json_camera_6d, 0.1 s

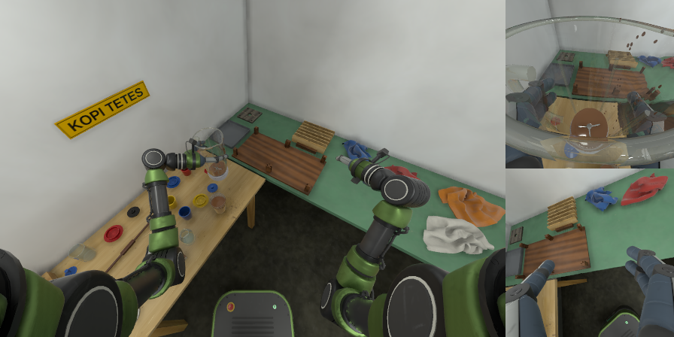R 364 2 674, 25 -4 97, 77 62 -17, 105, tips 0 -62 146, 12 61 146, -12 61 146. L -173 -79 804, 49 -38 79, 85 43 -31, 109, tips 0 67 146, 12 -59 146, -12 -58 147. Base. Head 0 52. Camera 895, 0 -62 -79
{"right": {"position": [0.364, 0.002, 0.674], "rotation": [0.590, -0.786, -0.185, 0.769, 0.617, -0.168], "gripper": 0.105, "thumb": [0.000, -0.062, 0.146], "index": [0.012, 0.061, 0.146], "middle": [-0.012, 0.061, 0.146]}, "left": {"position": [-0.173, -0.079, 0.804], "rotation": [0.220, -0.820, -0.529, 0.846, 0.430, -0.314], "gripper": 0.109, "thumb": [0.000, 0.067, 0.146], "index": [0.012, -0.059, 0.146], "middle": [-0.012, -0.058, 0.147]}, "base": [0.000, 0.000, 0.000], "head": [-0.001, 0.900]}

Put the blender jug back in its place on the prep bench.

{"right": {"position": [0.362, 0.002, 0.672], "rotation": [0.588, -0.786, -0.188, 0.769, 0.616, -0.170], "gripper": 0.106, "thumb": [0.000, -0.062, 0.146], "index": [0.012, 0.061, 0.146], "middle": [-0.012, 0.061, 0.146]}, "left": {"position": [-0.176, -0.078, 0.800], "rotation": [0.219, -0.820, -0.529, 0.846, 0.430, -0.315], "gripper": 0.094, "thumb": [0.000, 0.025, 0.150], "index": [0.012, -0.022, 0.144], "middle": [-0.012, -0.022, 0.145]}, "base": [0.013, -0.014, -0.054], "head": [-0.001, 0.901]}
